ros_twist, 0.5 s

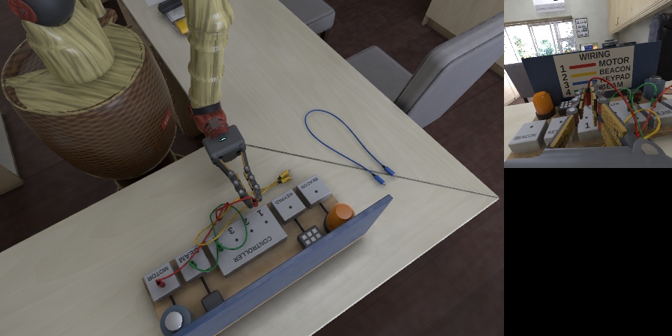R 527 -222 149, 65 -76 -5, -76 -64 -8, 11. Base. Camera 634 -512 814, -16 47 -87, 97 24 -5

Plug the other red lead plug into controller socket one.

twist: {linear: {x: 0.044, y: -0.018, z: -0.071}, angular: {x: -0.11, y: 0.03, z: 0.11}}
gripper: {position: 0.000}
cmd_vel: {linear: {x: 0.000, y: 0.000}, angular: {z: 0.000}}
